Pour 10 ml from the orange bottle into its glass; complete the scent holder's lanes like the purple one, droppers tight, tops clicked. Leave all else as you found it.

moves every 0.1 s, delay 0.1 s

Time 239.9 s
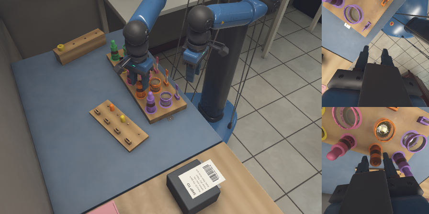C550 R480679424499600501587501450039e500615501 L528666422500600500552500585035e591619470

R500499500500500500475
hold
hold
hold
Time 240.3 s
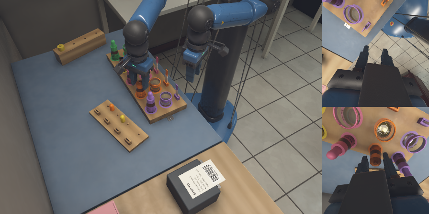C550 R480679424499600501587501451039e500615501 L528666422500600500552500585035e591619470

hold
hold
R500501501
R500504501
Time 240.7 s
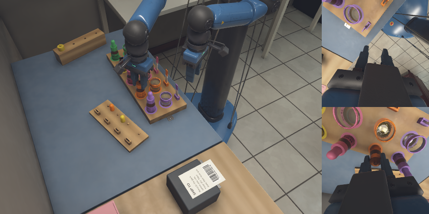C550 R480679424499600501587501451027e500615501 L528666422500600500552500585035e591619470

R500507501500502500500
R500508501500515500500
R500509501500530500500
R500509501500542500500
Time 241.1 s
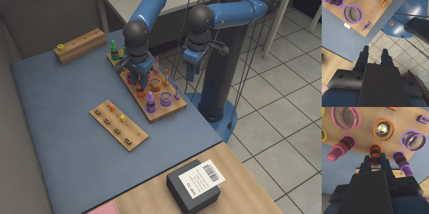C550 R480679424500600500582500443027e500614501 L528665423499600500552500585035e591619470

R500510501500551500500
R500511501500554500500
R500511501500555500500
R500512501500555500500
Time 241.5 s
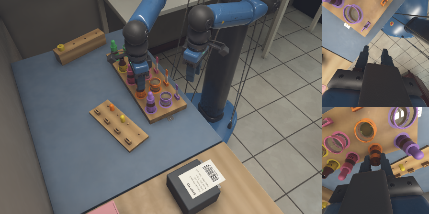C550 R480679424500600500524500403027e500614501 L529666423499600500552500585035e591619470

R500512501500555500500
R500513501500555500500
R500513501500555500500
R500514501500555500500
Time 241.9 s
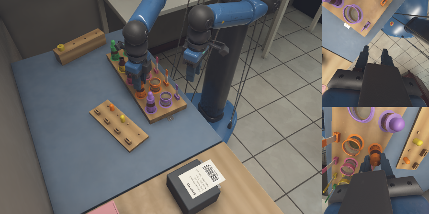C550 R480679424500600500445500417027e500614501 L529665423499600500552500585035e591619470

R500514501500555500500
R501514501500554500500
R501514501500555500500
R501514501500555500500
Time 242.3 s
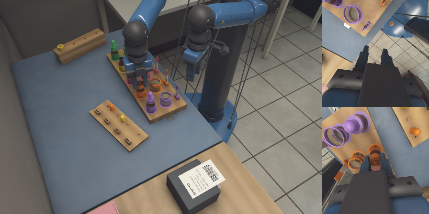C550 R480679424500600500401500484027e500614501 L529665423499600500552500585035e591619470

R501514501500555500500
R501514501500555500500
R501514501500555499500
R501514501500555499500
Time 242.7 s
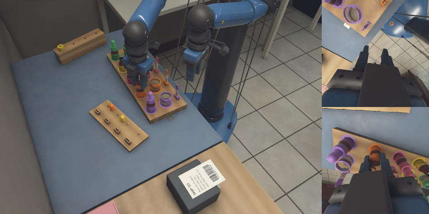C550 R480680424500600500421500562027e500614501 L529665423499600500552500585035e591619470

R501514501500555500500
R501514501500555500500
R501514501500555499500
R501514501500555500500
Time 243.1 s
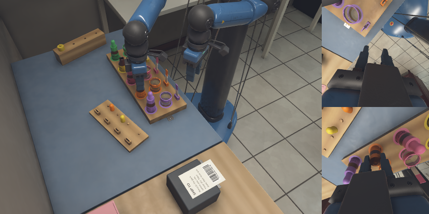C550 R480680424500600500492500600027e500614501 L529665423499600500552500585035e591619470

R500514501500555500500
R500515501500556500500
R499515501500555500500
R499515500500547500500
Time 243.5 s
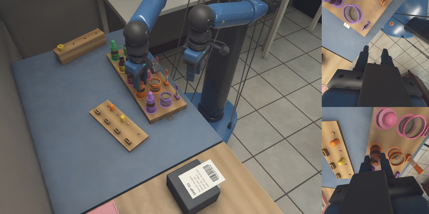C550 R480680424500600500568500574027e500614501 L529665423499600500552501585035e591619470

R499516501500538500500
R499516501500523500500
hold
hold
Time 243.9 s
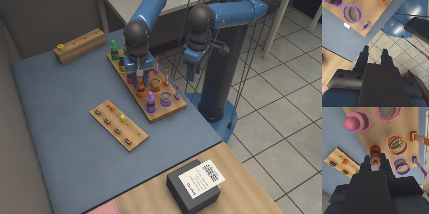C550 R480680424500600500596500528027e500614501 L529665423499600500552501585035e591619470

hold
hold
hold
hold
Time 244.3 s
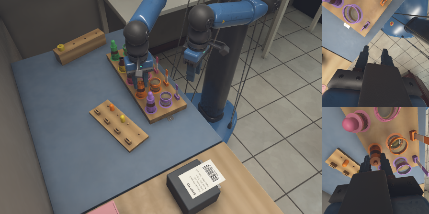C550 R480680424500600500596500527027e500614501 L529665423499600500552501585035e591619470

R499512500
R499507501
R499504501
R499501500
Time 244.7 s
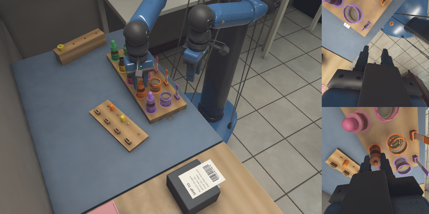C550 R480680424500600500596500527027e500615501 L529666423499600500552500585035e591619470

R499500500
hold
R500500501
hold
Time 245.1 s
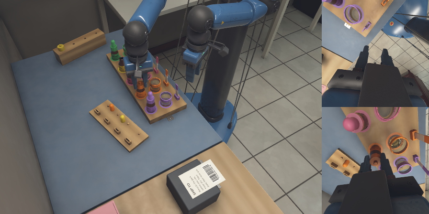C550 R480680424500600500596500527027e500615501 L528666422500600500552500585035e591619470

hold
hold
hold
hold
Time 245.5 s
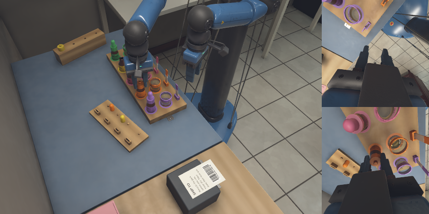C550 R480680425500600500596500527027e500615502 L528665422500600500552500585035e591619470

R500500500500500500519
hold
hold
hold
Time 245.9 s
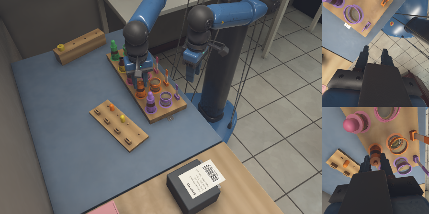C550 R480680425500600500596500527027e500615502 L528666422500600500552500585035e591619470

hold
hold
hold
hold
